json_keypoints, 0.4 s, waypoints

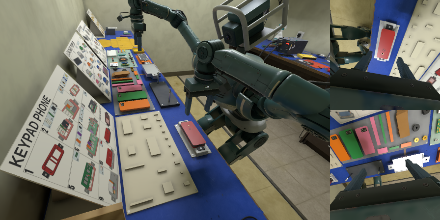R 433 -348 230, 0 0 -100, 0 -100 0, 110. L 311 189 144, 0 -1 -100, 100 1 0, 69. Base. Camera 580 596 480, -27 -76 -59, -95 30 5
{"right": {"points": [432.9, -348.1, 350.0, 432.9, -283.0, 230.0, 432.9, -413.0, 230.0]}, "left": {"points": [311.1, 190.4, 263.8, 355.6, 190.0, 143.7, 266.1, 188.7, 143.9]}, "base": [0.0, 0.0, 0.000]}

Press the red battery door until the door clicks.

{"done": true}
